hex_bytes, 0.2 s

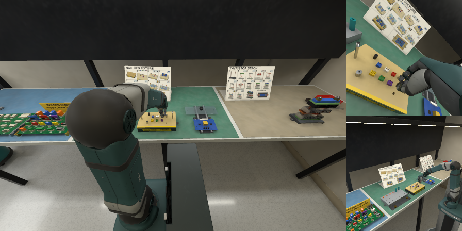R -70 518 564, -1 100 0, 15 0 99, 6, tips 15 36 125, 21 59 126, 4 55 125. Base. Head -92 43. Camera 648, 0 68 73, 100 0 0

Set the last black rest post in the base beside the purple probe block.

7857F49427FF7FF837FFF800800800800800800800800800800800800800800
